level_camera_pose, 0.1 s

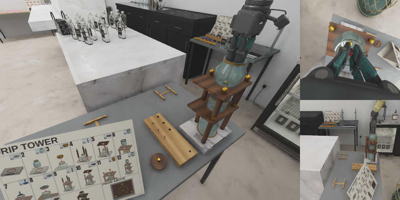R 295 199 462, 1 100 2, -83 2 -56, 10. Camera 1382, 0 64 77, 100 0 0
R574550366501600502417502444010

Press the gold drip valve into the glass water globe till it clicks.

R574552366501600502417501444000
